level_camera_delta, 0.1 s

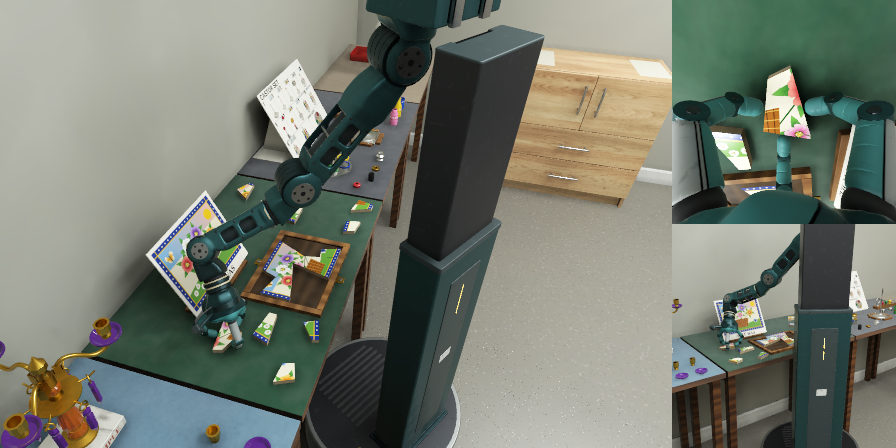R -247 943 748, 0 100 0, -57 0 82, 53, tips 0 -35 139, 30 17 140, -30 17 140. Base. Camera 952, 1 62 79, 100 -2 0

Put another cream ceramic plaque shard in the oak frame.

R500500500500500500497t500502499i498499497m502499497 B500500500
